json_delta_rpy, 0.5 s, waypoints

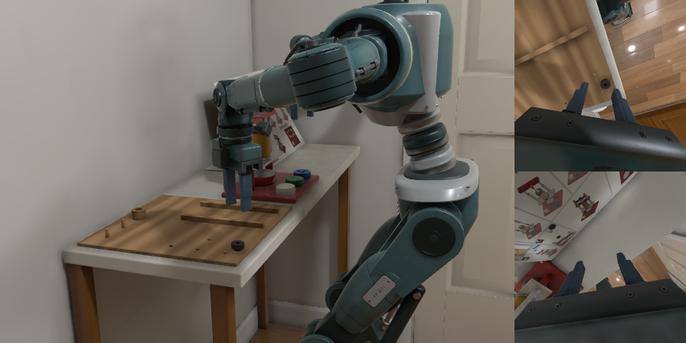R 348 -370 152, 0 0 -100, -48 -88 0, 59. L 267 344 100, 0 0 -100, -82 57 0, 44. Base. Camera -170 1353 455, 35 -90 -26, -93 -36 -3

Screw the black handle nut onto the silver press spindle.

{"right": {"position": {"x": -0.2, "y": 0.1, "z": -0.1}}, "left": {"position": {"x": -7.1, "y": 23.9, "z": -47.2}, "rotation": {"roll": -0.2, "pitch": 0.0, "yaw": 14.5}}, "base": {"forward": 0.0, "left": 0.1, "turn_left": 0.0}}
